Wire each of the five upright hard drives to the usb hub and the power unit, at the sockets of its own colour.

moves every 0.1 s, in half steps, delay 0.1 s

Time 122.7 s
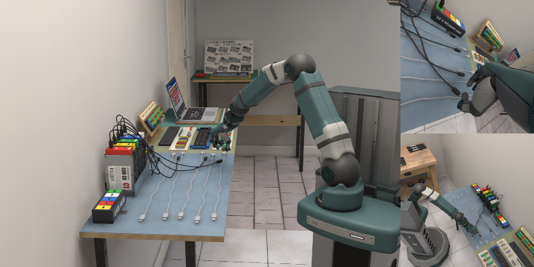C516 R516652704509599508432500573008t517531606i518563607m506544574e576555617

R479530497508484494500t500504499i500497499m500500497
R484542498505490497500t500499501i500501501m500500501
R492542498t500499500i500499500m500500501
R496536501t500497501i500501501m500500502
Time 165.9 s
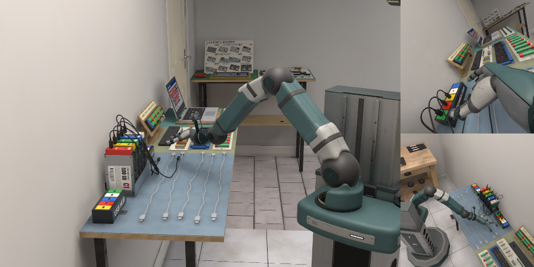C516 R467638702406533510513507599057t516498624i515595625m507544575e560565621

R544492480513490465500t499499500
R544492480513490465500
R546494479511488466500
R545494477511488466500
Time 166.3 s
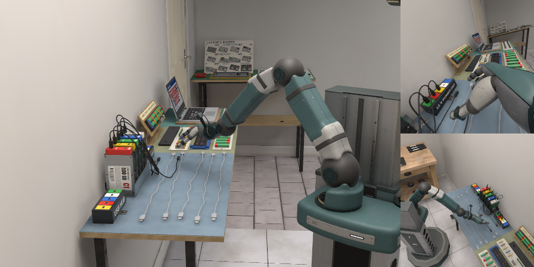C516 R478637697417555508506494600058t515497624i516596625m507544575e567557615

R544492480511488466500
R546492479509486467500
R548494478508486466500
R549494477508484466500
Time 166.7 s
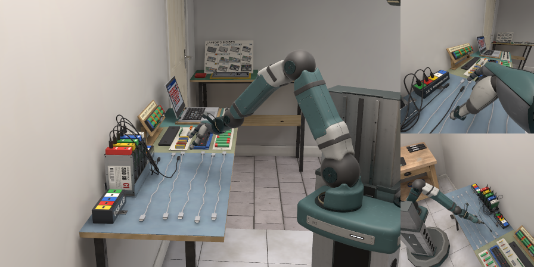C516 R489637692433574506494486599058t515497624i516596625m507544575e574552609

R552494477509484467500
R552494477506484469500
R550494478505486472500
R544496480504488478500
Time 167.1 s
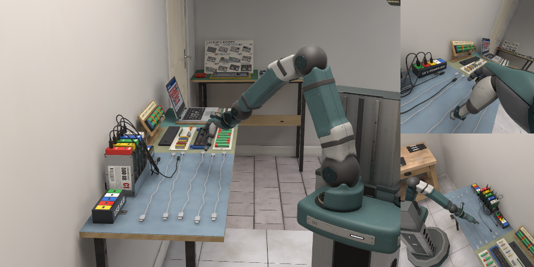C516 R501636687451587504479484596058t515497624i516596625m507544575e581547603

R533496485502492484500
hold
R504500499501498497500
hold
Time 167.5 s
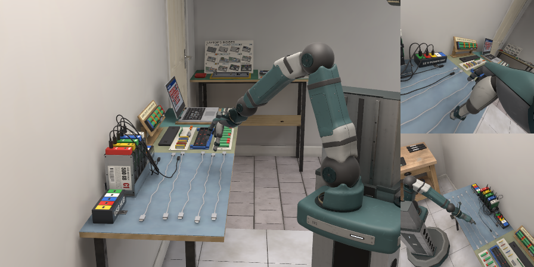C516 R507636685460591503473484595058t515497624i516596625m507544575e585545599

hold
B500500501
B501500509
B502500521
R499500498 B503500535
